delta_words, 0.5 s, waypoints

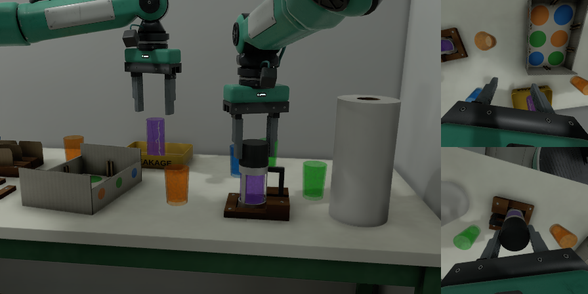R 65 210 799, 0 100 0, -95 0 -30, 53. L -138 154 931, 1 100 0, -89 0 46, 67. Base. Camera 326, 0 25 97, 100 -1 0

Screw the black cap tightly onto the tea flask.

R away 1 cw 13 close 8 L right 0 B500500500
